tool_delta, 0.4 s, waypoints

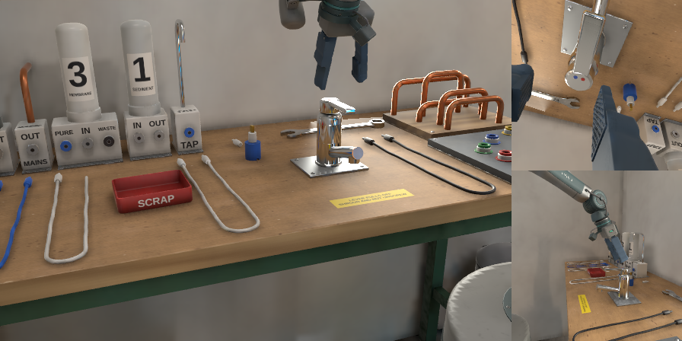R 124 174 947, -12 91 39, -95 0 -30, 64. Camera 360, -1 35 94, 100 3 0

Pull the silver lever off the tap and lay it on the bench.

R495495556500500501500
